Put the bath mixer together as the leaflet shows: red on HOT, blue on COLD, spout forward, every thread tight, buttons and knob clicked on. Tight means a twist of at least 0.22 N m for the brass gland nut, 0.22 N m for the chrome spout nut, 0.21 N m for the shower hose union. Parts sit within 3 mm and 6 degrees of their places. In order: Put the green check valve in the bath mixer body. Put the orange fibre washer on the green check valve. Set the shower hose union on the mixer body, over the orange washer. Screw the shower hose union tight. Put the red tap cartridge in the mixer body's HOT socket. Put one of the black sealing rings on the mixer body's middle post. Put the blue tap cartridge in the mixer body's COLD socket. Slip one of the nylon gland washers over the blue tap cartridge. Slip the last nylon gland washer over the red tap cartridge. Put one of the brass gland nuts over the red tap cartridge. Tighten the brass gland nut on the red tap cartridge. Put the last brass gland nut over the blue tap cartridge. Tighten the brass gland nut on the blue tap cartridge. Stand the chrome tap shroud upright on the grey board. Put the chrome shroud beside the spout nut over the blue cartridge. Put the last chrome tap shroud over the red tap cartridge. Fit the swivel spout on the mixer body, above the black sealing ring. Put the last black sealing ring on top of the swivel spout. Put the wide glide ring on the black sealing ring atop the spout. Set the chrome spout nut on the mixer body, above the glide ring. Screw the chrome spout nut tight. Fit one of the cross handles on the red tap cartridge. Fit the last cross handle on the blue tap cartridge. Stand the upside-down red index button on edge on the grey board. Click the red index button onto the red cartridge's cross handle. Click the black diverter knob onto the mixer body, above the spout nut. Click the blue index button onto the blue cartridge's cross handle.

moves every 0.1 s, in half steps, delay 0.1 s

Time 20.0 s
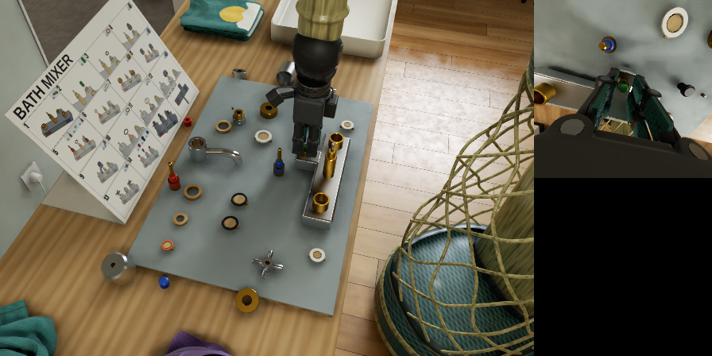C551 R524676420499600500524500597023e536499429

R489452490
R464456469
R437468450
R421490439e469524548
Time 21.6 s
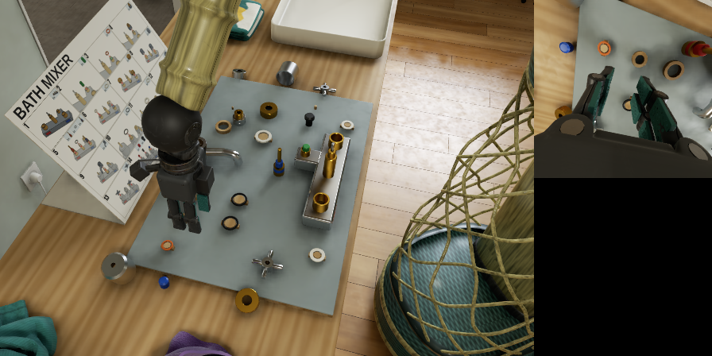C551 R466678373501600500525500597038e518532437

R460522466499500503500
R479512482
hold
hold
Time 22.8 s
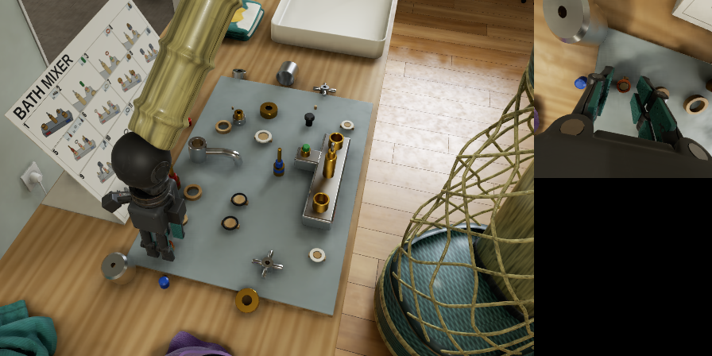C551 R456688366499600500526500597038e516548431

hold
R500498500500500500462
hold
hold
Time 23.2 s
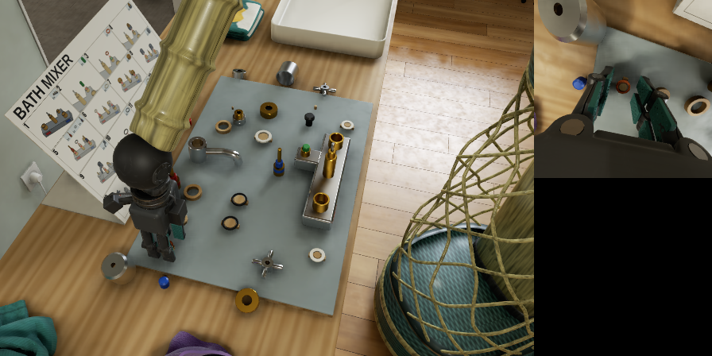C551 R456688367499600500526500597037e516549431

hold
hold
hold
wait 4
R500490500
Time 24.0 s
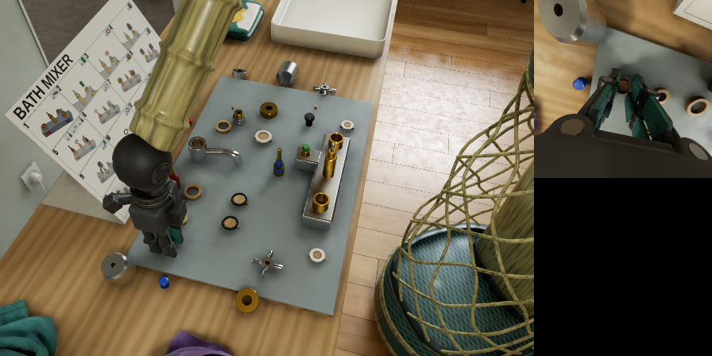C551 R456688367499600500526500597019e516549431

R504480502
R517472513
R533472526
R553468542e507432529
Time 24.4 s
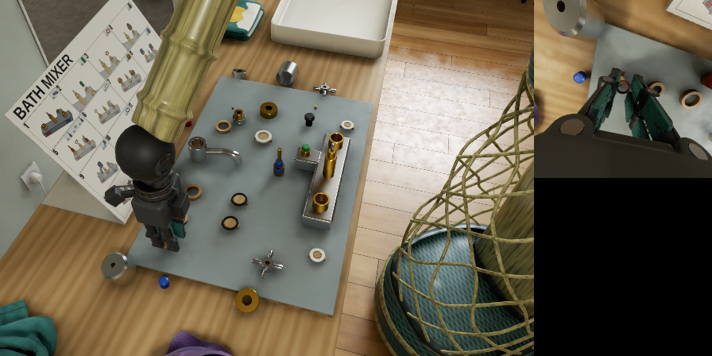C551 R458684369499600500526500597019e516544432

R573468556e511420536
R583470561e516418533
R586474564e518424529
R586474564
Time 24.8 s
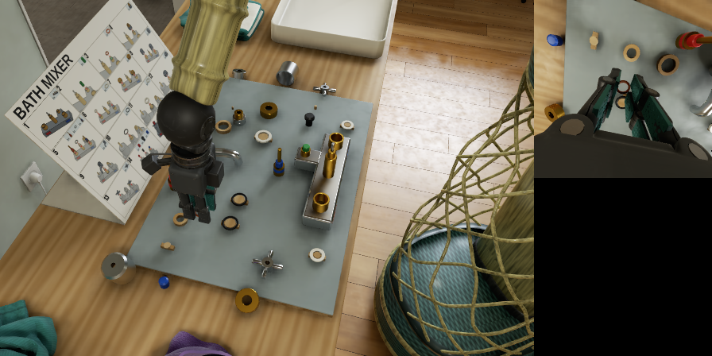C551 R474678381498600500525501597019e519527438

R584474565
R586474564
R587476566e527440516
R587476566e528442515
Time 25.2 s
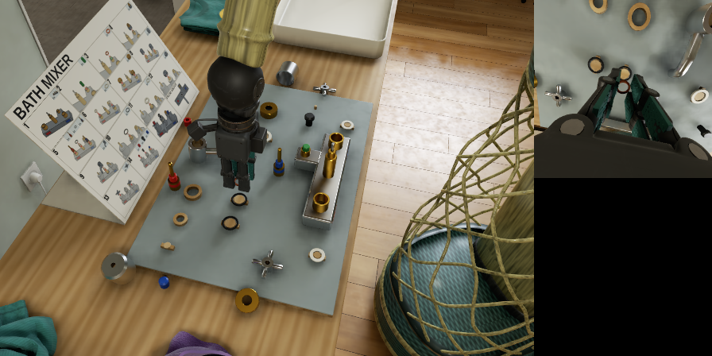C551 R492672395498600500526501597019e525510442

R586476564501500497500e533442507
R586476564e535444499
R585480562
R581498560
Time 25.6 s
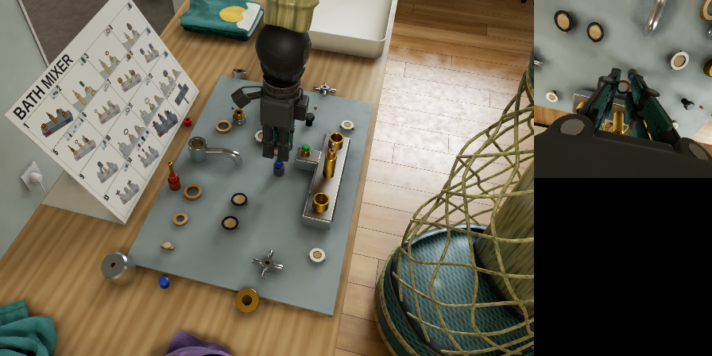C551 R511667410499600499525501597019e532497443

R574518557
R547536537
R521542515
R505528504
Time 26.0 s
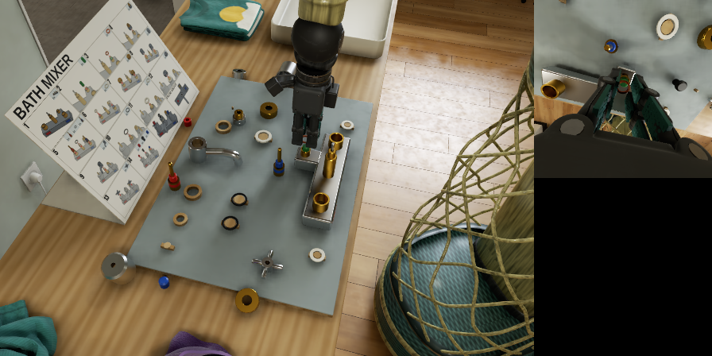C551 R524672420499600500526500597019e537494434

R500508500
hold
hold
R500502500
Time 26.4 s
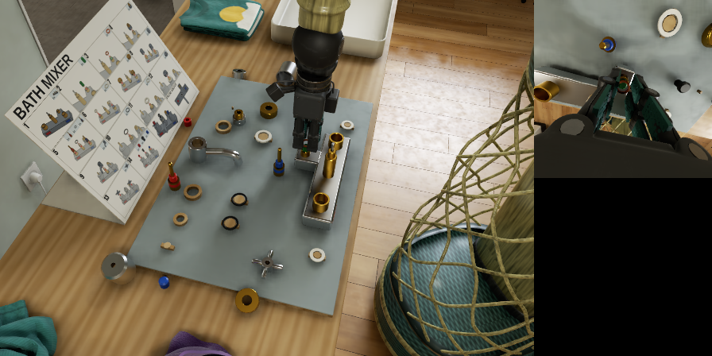C551 R524674420500600500526500597019e536497431

R500506500
R502508499
R502508499
R500510500
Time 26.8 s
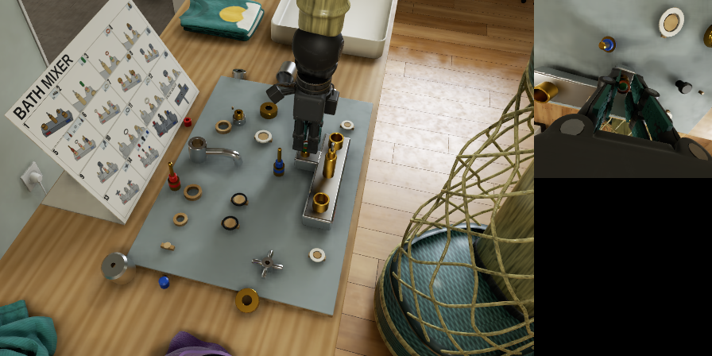C551 R524675420500600500526500597019e536498430

R500510500
R500510500
R500510500
R500508500
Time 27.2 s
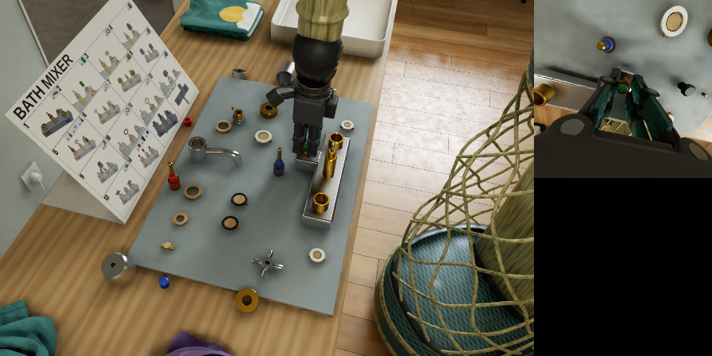C551 R524678420500600500526500597019e535500428

R500508500
R500512500
R500500500
hold
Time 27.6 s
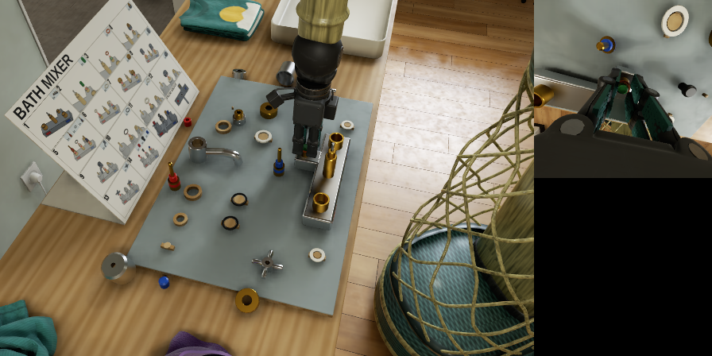C551 R524678420499600500526500597019e535501427

hold
hold
hold
hold
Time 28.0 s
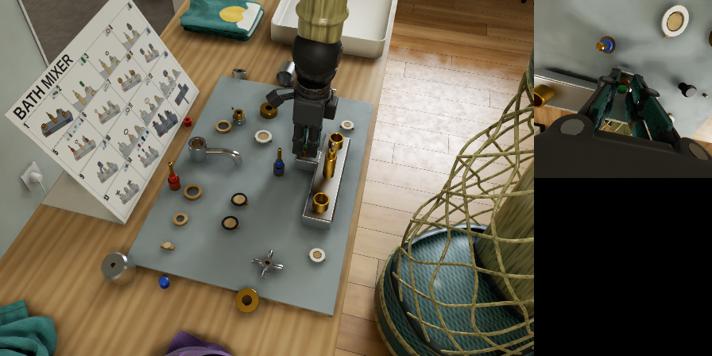C551 R524678420500600500526500597019e535501428

R500500500500500500511
hold
hold
R502498499
hold
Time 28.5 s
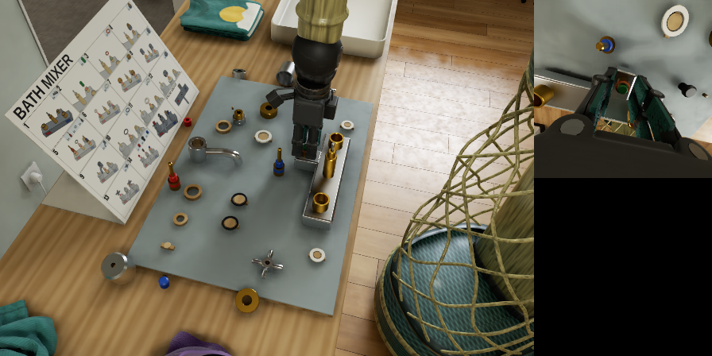C551 R524678420500600500526500597030e535501427

hold
R500486500
R500470500500500500516
R500454500500498500500
R501440502500494500500
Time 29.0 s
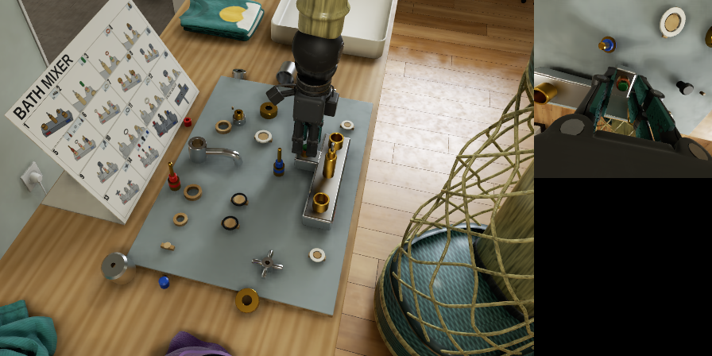C551 R524675420499600500526500597030e536498430

R494418506500490500500
R485410517501488497500
R459440540501482497500e497468634
R437482561500476500500e474506630
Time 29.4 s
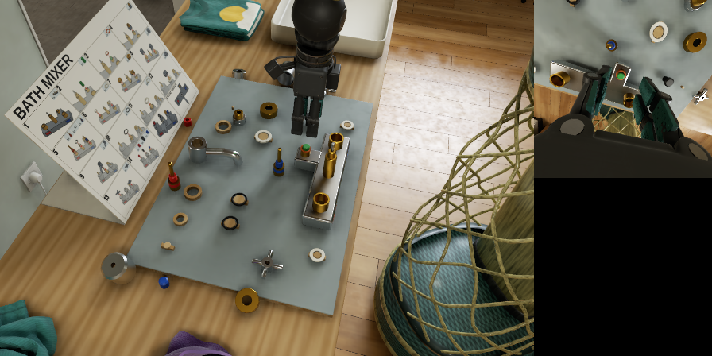C551 R523658421500600500519500598046e541484446

R426520570500478500500e459536611
R428544569500480500500
R433554566500480500500
R435552565500482500500
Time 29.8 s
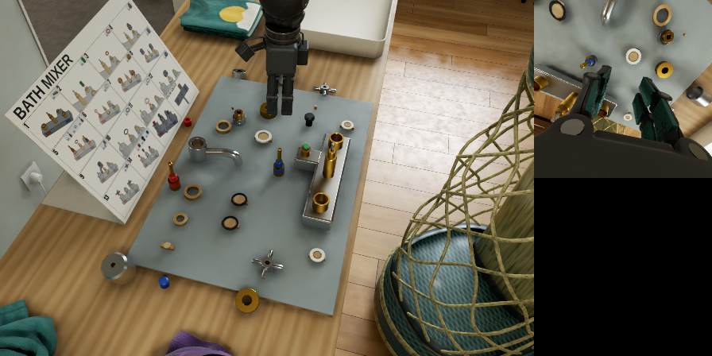C551 R508660436500600500502500600046e533490471

R435554565501484502500
R439556560501486502500e469566560
R453550546501490502500
R469536529501494502500
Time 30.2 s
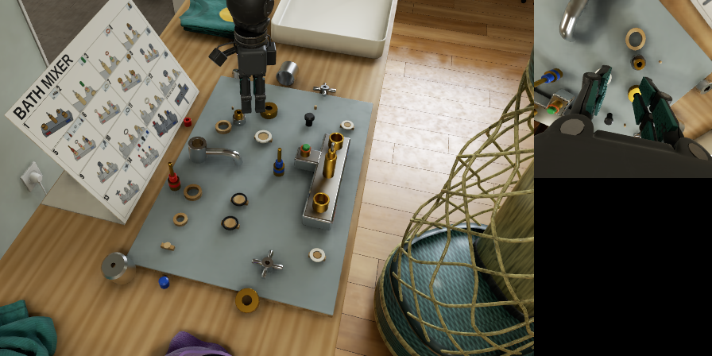C551 R494672449500600500490500599046e525505488

R485516514
hold
hold
R501500497
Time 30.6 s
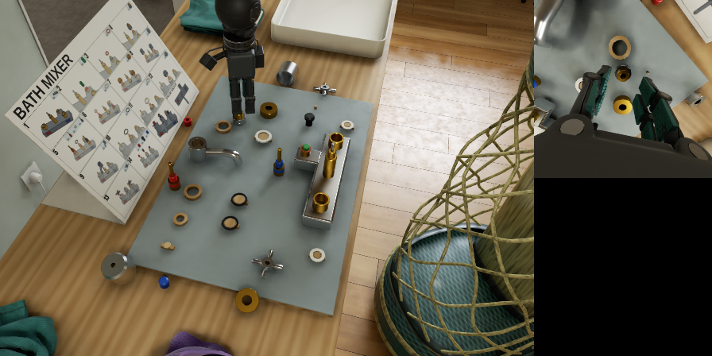C551 R489677454500600500487500599046e523510491

hold
hold
R497504499500486500500
R496508498500472500500
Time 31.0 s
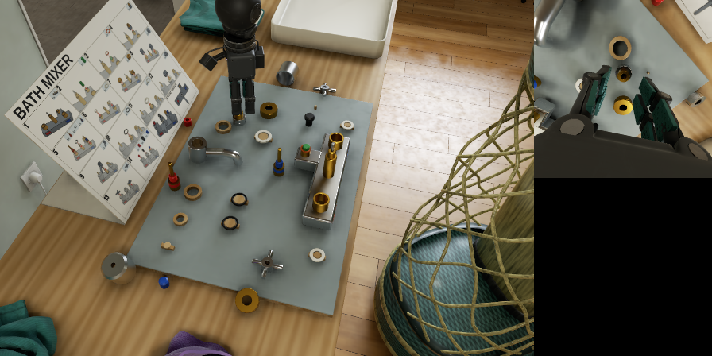C551 R489677453500600500487500599046e523510490

R494512499500466500500
R493512497500466500500
R493512497500468500500
R496514498500470500500e494526525
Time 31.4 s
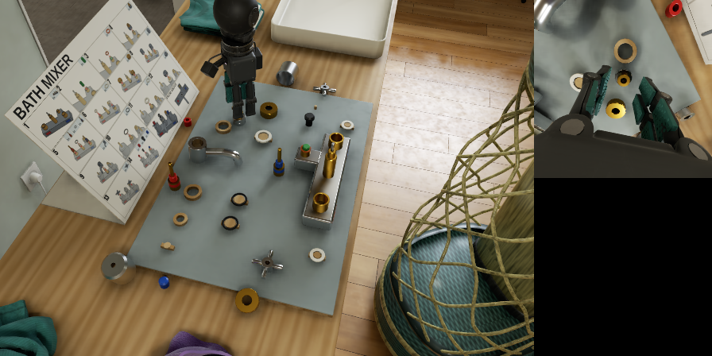C551 R488680453500600500464500593046e522514494

R496528498500478500500e490532514
R497540499
R499536498
R501526497
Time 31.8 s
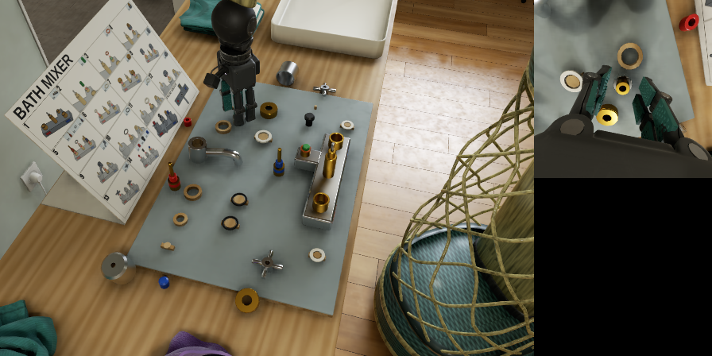C551 R487686453500600500450500587046e520521496

R502512499
hold
hold
R499500498500498500460
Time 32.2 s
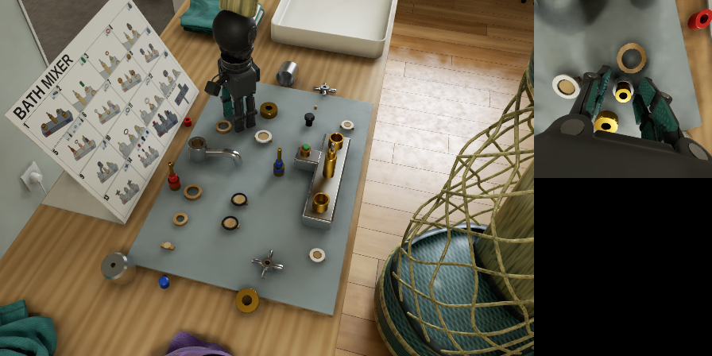C551 R487689453500600500450500587046e518523494

R499500498500498500460
R500498500500500500460
R500498500500502500470
hold
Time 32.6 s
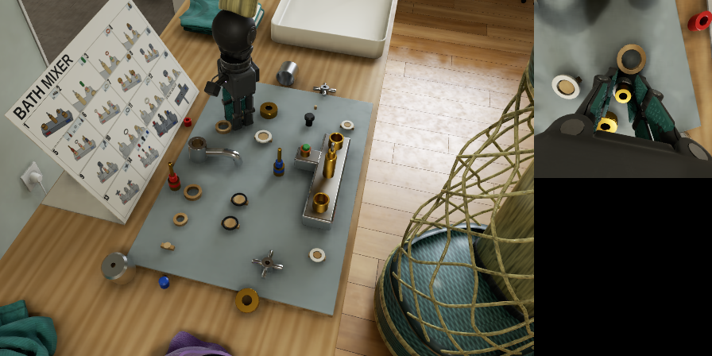C551 R487689453500600500449500586027e518523494

hold
R502498499
hold
hold
R500492500
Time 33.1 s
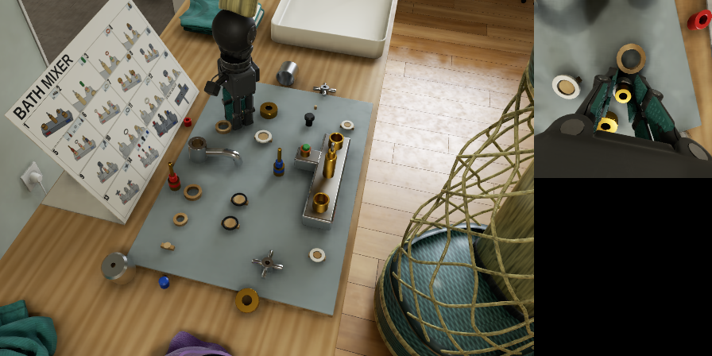C551 R487689453500600500450500587026e518523494

R503484498
R512476490
R526470477500502500500
R544462461500508500500e511454458
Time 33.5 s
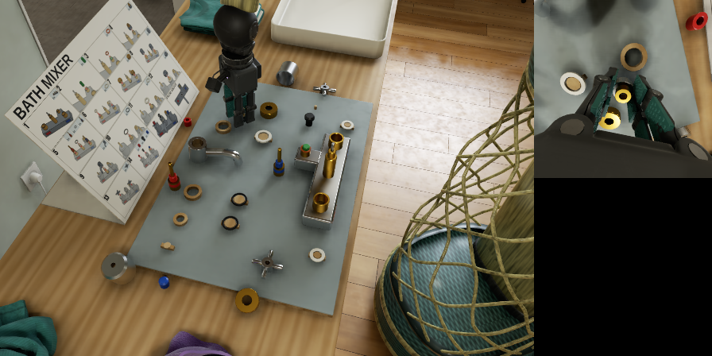C551 R488686452500600500450500587026e519520494

R558458446500514500500e514444437
R568456438500514500500e519440417
R573458435502514499500e523442410
R573460435502516499500
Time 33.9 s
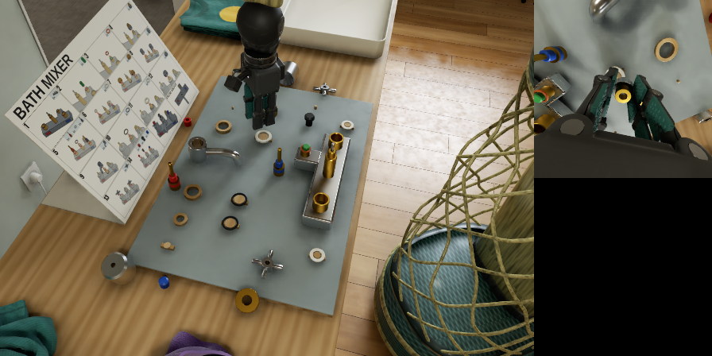C551 R501677440499600500459500591026e523508479

R573464435499516498500
R573476435499514498500
R571492436499514498500
R555508449500510500500
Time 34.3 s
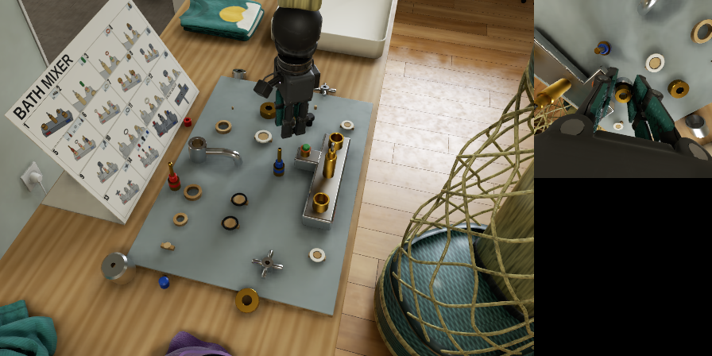C551 R517671426500600500470500595026e530497455

R535516466500506500500
R516512485
hold
hold
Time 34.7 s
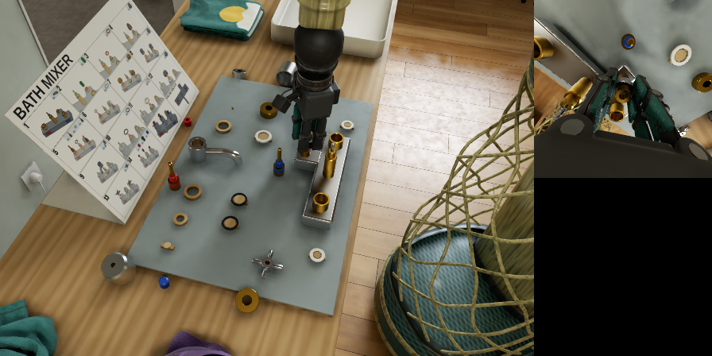C551 R524673420500600500474499597026e535497435

hold
hold
hold
R500502500
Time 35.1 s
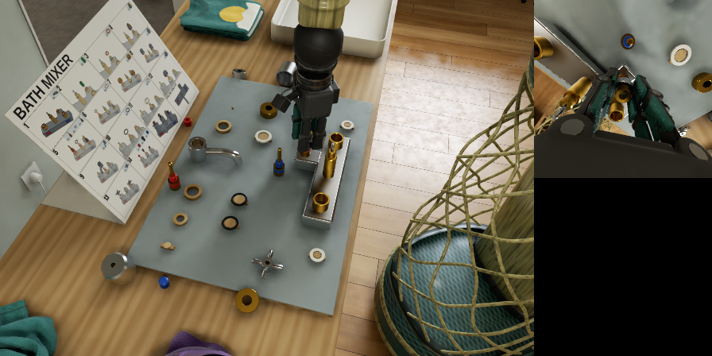C551 R524673420500600500474500597026e535497436

R500506500
R502508499
R501510497
R499510498
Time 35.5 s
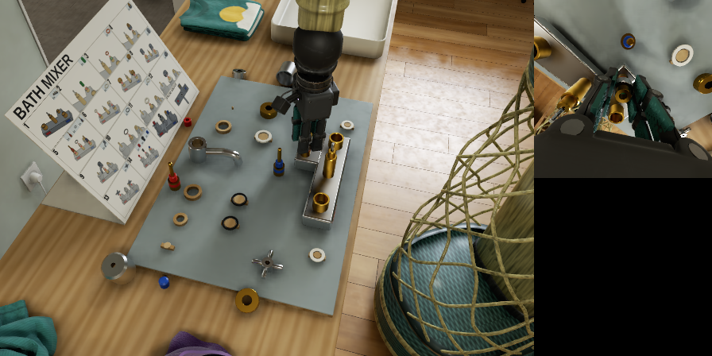C551 R524674420500600500474500597026e534498435

R500510500
R501510502
R502508499
R502508499
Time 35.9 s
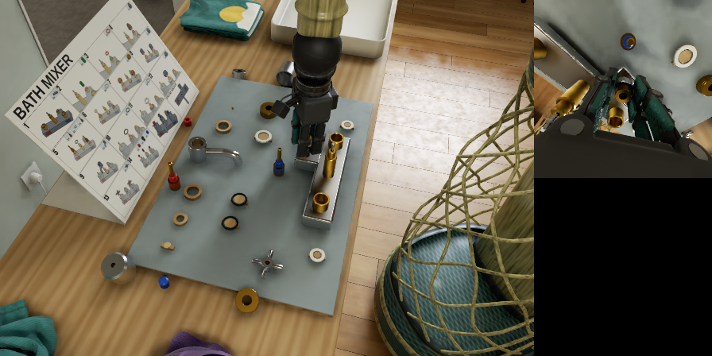C551 R524677420500600500474500597026e534500432

R502508499
R502510499
R500500500
hold
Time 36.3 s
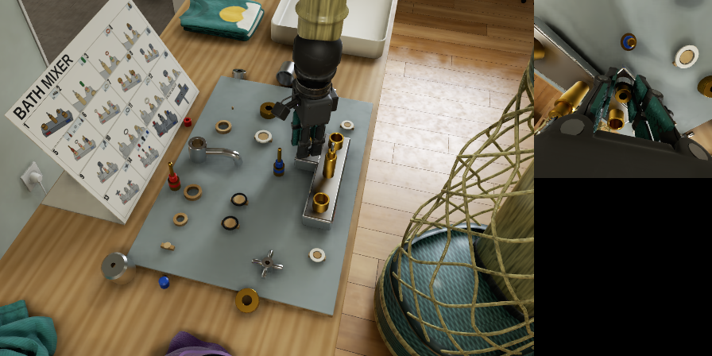C551 R524678420499600500474500597026e534501430

hold
hold
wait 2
R502500499500516500500
R502502499500536500500
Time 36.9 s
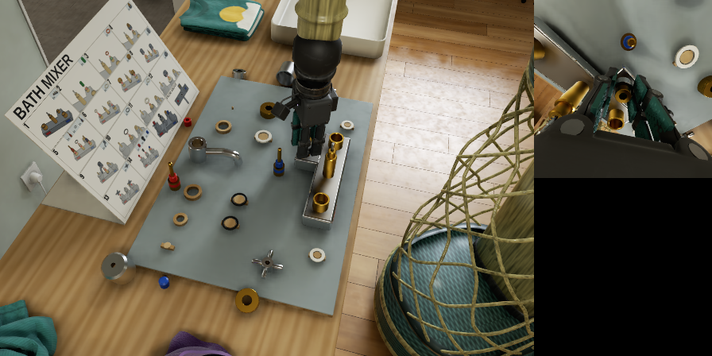C551 R524678420500600500474500597026e534501430

R502502499500564500500
R502502499500590500500
R502502499500602500500
R502502499498606501500
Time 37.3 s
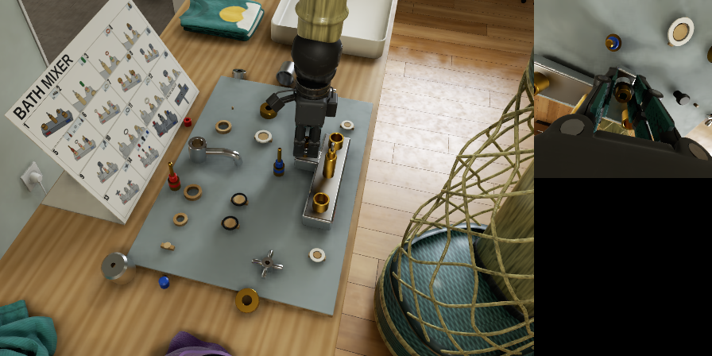C551 R524678420500600500520500598026e535501428

R502502499498604501500
R500500500498604501500
R500500500498606501500
R502500499498606501500
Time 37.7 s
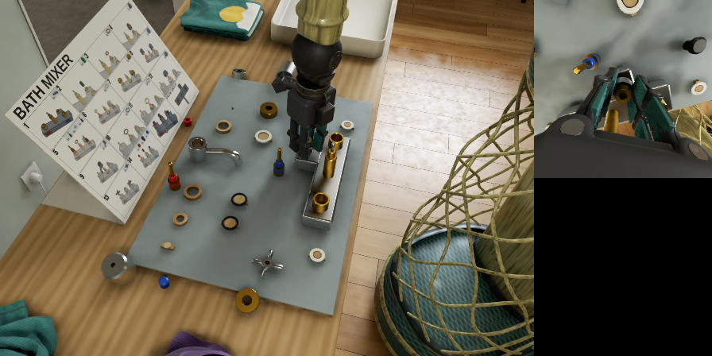C551 R524678420500600501584500555026e536501426

R502500499498604501500
R502500499498602501500
R502500499500604500500
R502500499500596500500
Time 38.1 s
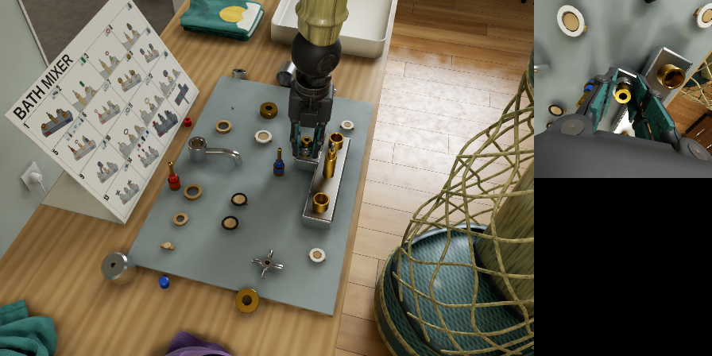C551 R524678420500600500597500478026e536501425

R502500499500560500500
R502500499500520500500
hold
hold
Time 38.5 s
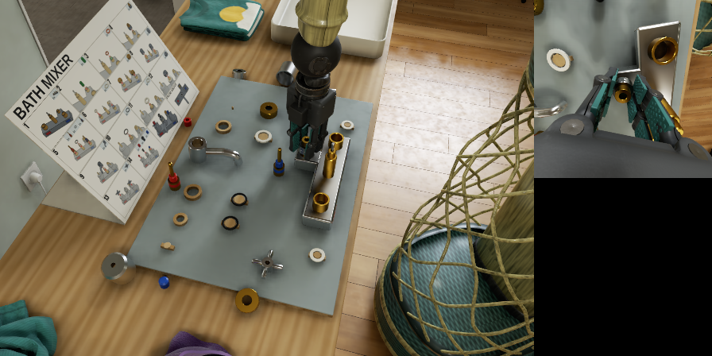C551 R524678420500600500576500435026e537501424

R502500499500498500511
hold
hold
R500500500
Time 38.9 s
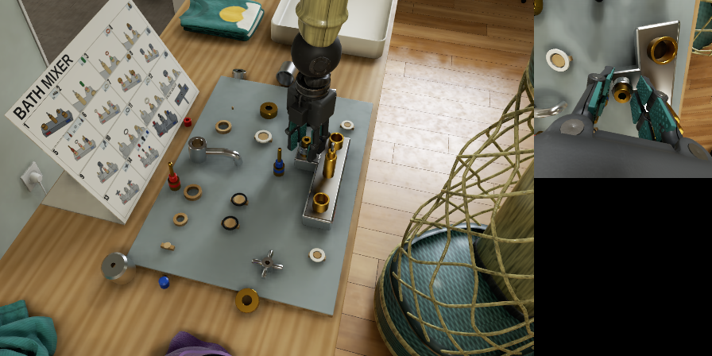C551 R524678420500600500576500435038e537501423

R500500500500474500500
R500500500500432500500
R500500500500404500500
R500500500500396500500
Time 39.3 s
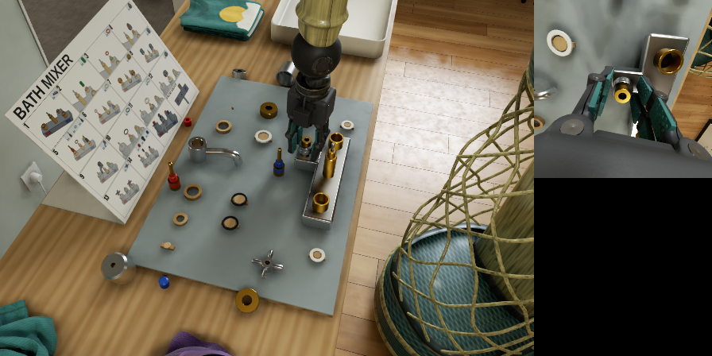C551 R524678420500600500594500465038e537501424

R500500500500394500500
R500500500500394500500
R500500500500396500500
R500500500500396500500
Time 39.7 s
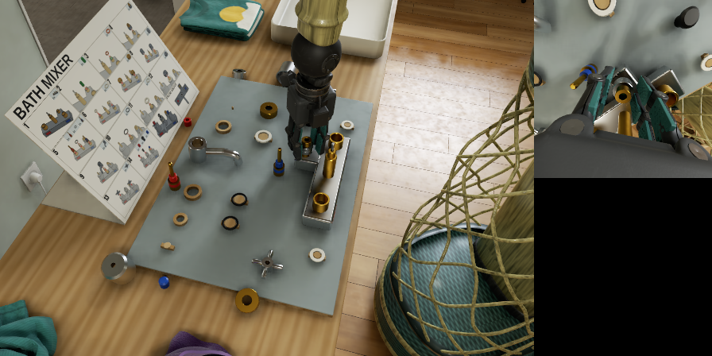C551 R524678420500600500590500543038e536501426

R502500499500396500500
R502498499500396500500
R500498500500396500500
R500500500501394502500
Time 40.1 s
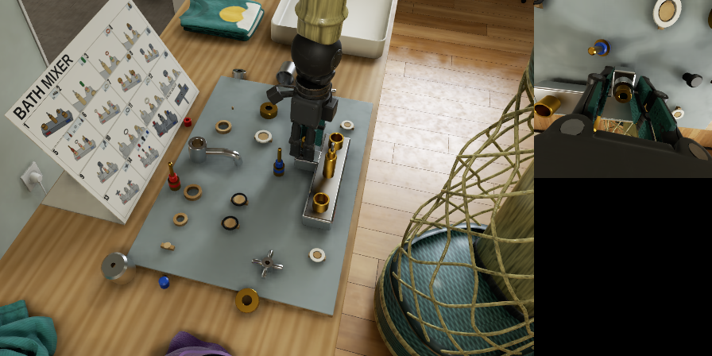C551 R524678420500600500531500595038e535501427

R500500500501396502500
R500500500502396499500e491502523
R500500500502396499500e485502533
R499500503500396500500
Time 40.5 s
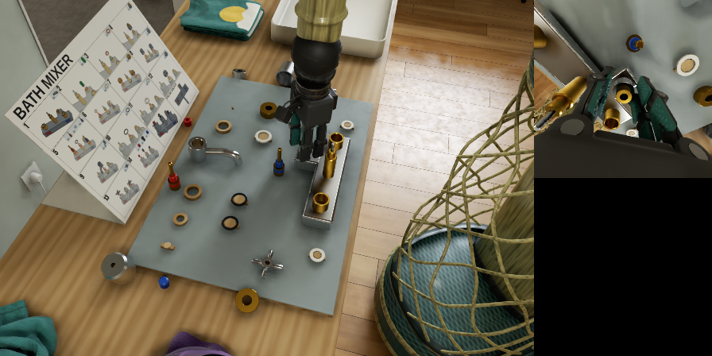C551 R524678420500600500453500588038e534501430

R500500500500396500500e483504544
R502500499500396500500
R502500499500396500500
R501500502500396500500
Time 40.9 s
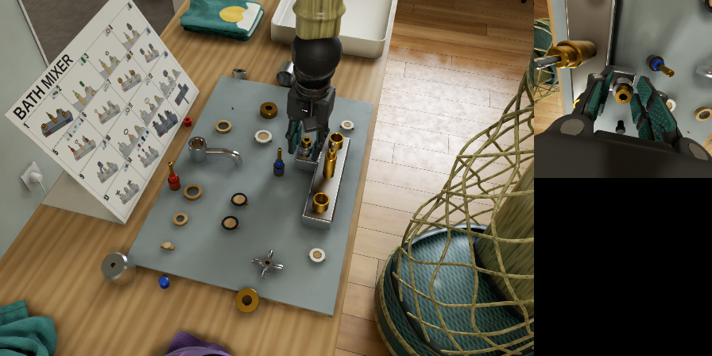C551 R524678420500600500404500528038e530502440

R500500500500396500500e479514563
R500498500500398500500
R500498500500398500500e490510540
R502500499500400500500
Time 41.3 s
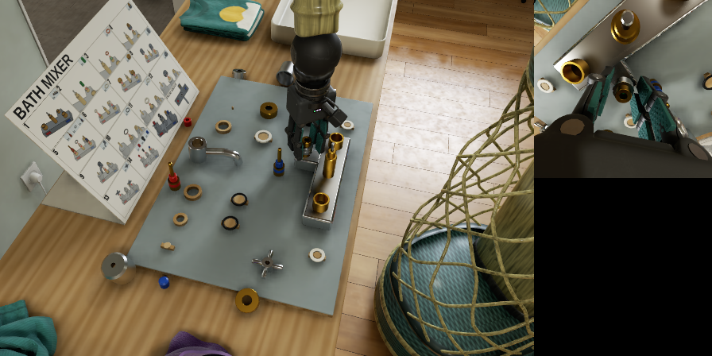C551 R524678420500600500413500451038e526505453

R502500499500400500500e493510526
R500500500500400500500
R500500500500400500500e495508518
R500500500500400500500
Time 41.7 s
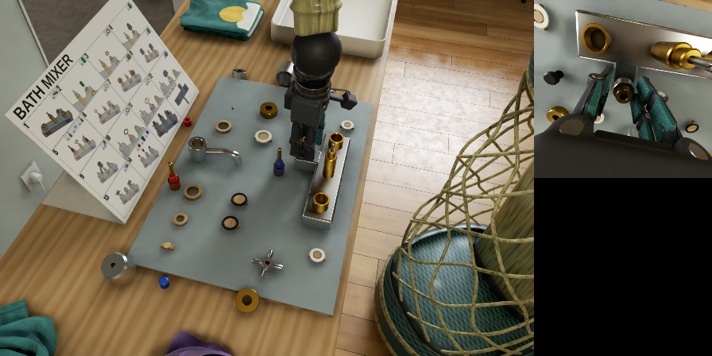C551 R524678420500600500471500404038e524506458

R500500500500406500500e497506514
R501498497500436500500
R502498499500466500462
R500500500500484500500
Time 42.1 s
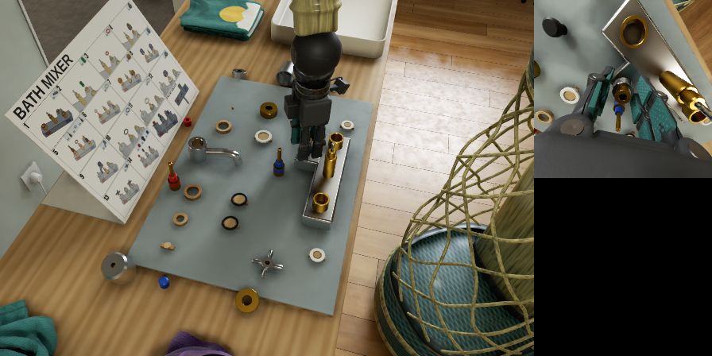C551 R524678420500600500528500404037e523507461

R500500500500494500500
hold
hold
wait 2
R500500500500542500500e501500497
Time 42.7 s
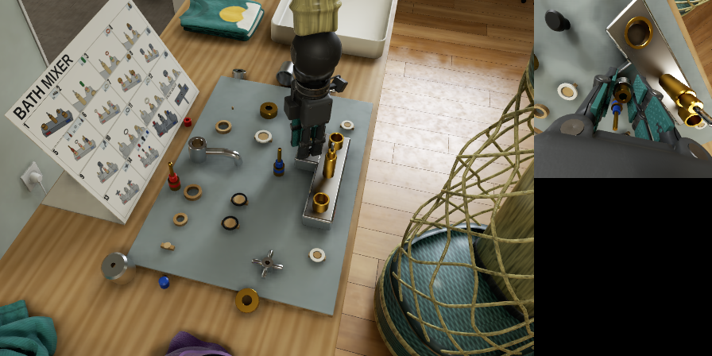C551 R524678420500600500533500405027e523507461

R500500500500586500500e502498492
R500500500500602500500e501496487
R500500500500602500500
R500500500500602500500e505494482
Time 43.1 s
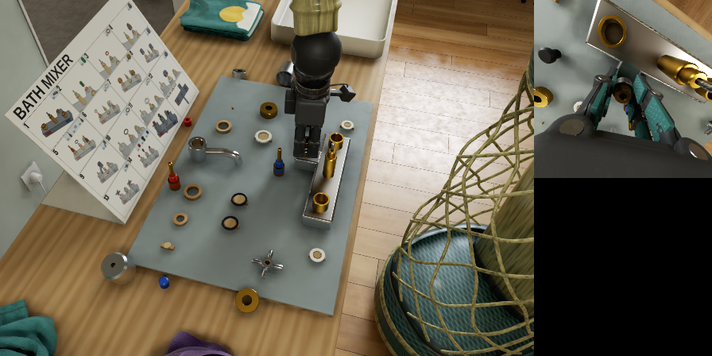C551 R524678420500600500482500402026e524507460

R500500500500602500500
R500500500500602500500e507494477
R500500500500602500500e506494475
R500500500500602500500
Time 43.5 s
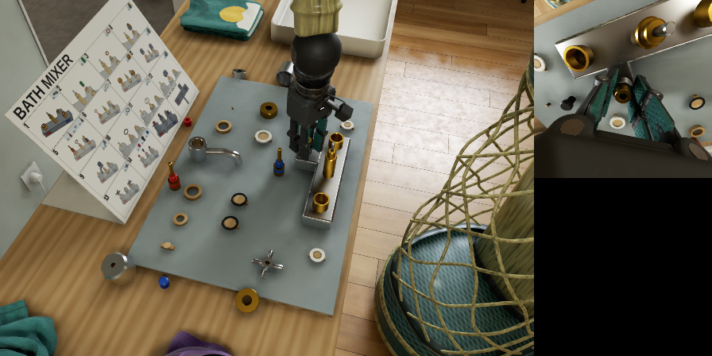C551 R524678420500600500418500443026e525505455

R500500500500604500500e512490459
R500500500500604500500
R500500500500606500500e521488437
R500500500500608500500
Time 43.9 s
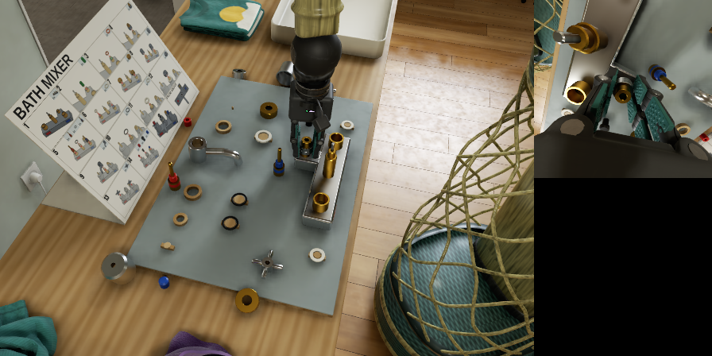C551 R524678420500600499402500517026e528503446

R500500500500608500500
R500500500502606499500
R500500500502608499500
R500500500500608500500
